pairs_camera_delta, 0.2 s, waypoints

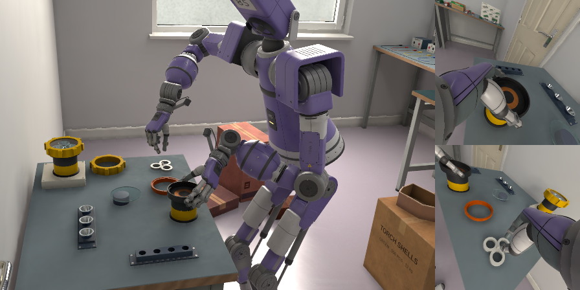R -209 16 1737, 11 95 28, -62 28 -73, 6, tips 15 31 124, 16 61 125, 6 44 74, -10 40 66. L -100 142 1432, -81 58 6, -26 -44 86, 96, tips 16 11 123, 22 -106 124, 4 -99 126, -12 -98 122. Base. Camera 794, 6 -91 -40

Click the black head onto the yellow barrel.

R: position x=+0 y=+0 z=+0 thumb thumb_x=+0 thumb_y=+0 thumb_z=+0 index index_x=-1 index_y=+0 index_z=+1 middle middle_x=+0 middle_y=+0 middle_z=+0 ring ring_x=+0 ring_y=+0 ring_z=+0 | L: position x=-1 y=+10 z=+3 rotation rx=-0.4 ry=+0.3 rz=-0.5 grip=-13 thumb thumb_x=-6 thumb_y=-33 thumb_z=+1 index index_x=-3 index_y=+28 index_z=+5 middle middle_x=+3 middle_y=+17 middle_z=-1 ring ring_x=+0 ring_y=+0 ring_z=+0
